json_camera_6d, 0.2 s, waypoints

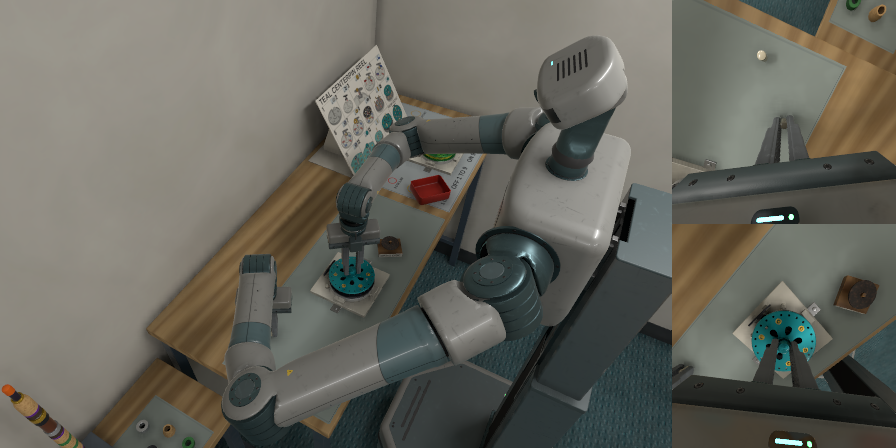R 44 121 1335, 1 68 73, 99 -11 10, 22. L -170 277 1273, 0 68 74, -100 1 -1, 12. Base. Camera 1139, -1 -68 -73
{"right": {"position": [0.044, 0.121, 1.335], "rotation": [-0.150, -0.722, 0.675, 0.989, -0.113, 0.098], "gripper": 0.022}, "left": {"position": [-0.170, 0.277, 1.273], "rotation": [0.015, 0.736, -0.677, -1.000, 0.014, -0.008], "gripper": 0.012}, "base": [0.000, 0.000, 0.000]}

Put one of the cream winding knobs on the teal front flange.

{"right": {"position": [0.044, 0.122, 1.335], "rotation": [-0.150, -0.728, 0.669, 0.989, -0.115, 0.096], "gripper": 0.032}, "left": {"position": [-0.170, 0.277, 1.273], "rotation": [0.015, 0.736, -0.677, -1.000, 0.014, -0.008], "gripper": 0.000}, "base": [0.000, 0.000, 0.000]}
